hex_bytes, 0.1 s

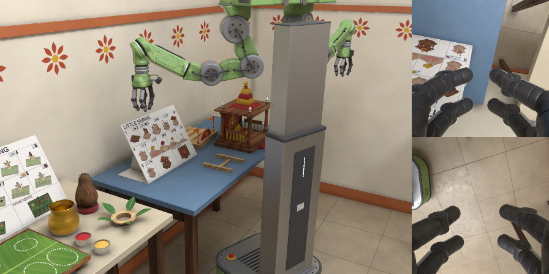R 779 494 2423, 0 100 0, 72 0 69, 40, tips 18 -28 147, 18 28 147, -18 27 147, -18 -27 147. L -268 509 1774, 0 100 0, -38 0 -92, 16, tips 19 16 147, 18 -16 147, -18 -16 146, -18 16 146. Base. Camera 895, 0 34 94, 100 0 0

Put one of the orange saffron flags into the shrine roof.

804803802800800800AED8008008008008008008008008008008008008007FB7FE800800800DEF800800800800800800800800800800800800869770750
